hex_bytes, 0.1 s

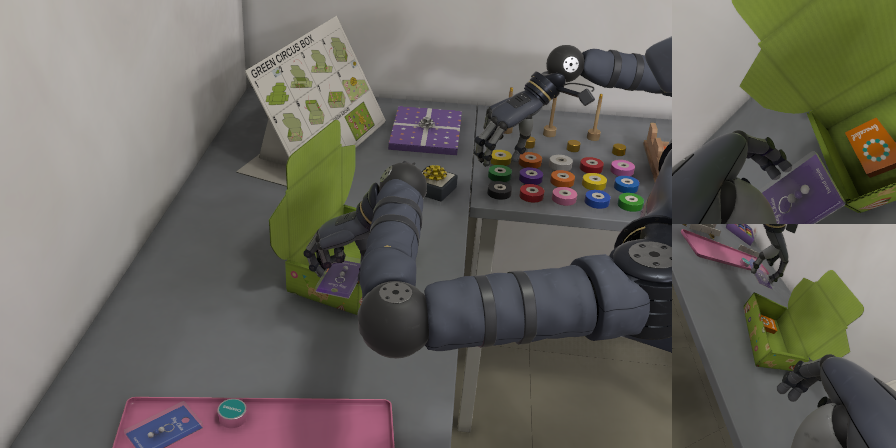R 339 794 1505, -17 99 -2, -89 -16 -43, 62, tips 15 8 124, 24 85 126, 7 86 126, -10 40 67, -21 39 60. L 14 841 1171, 0 100 -1, 95 -1 -32, 56, tips 15 -11 124, 24 -82 125, 6 -82 125, -10 -43 56, -22 -42 51. Base. Camera 962, 0 54 84, 100 -1 0

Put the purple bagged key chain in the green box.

8008008008008008005928008008008008008008008008008008008008008008009697C58017F77FC847925800800800800800800800800800800800800800800800800800800
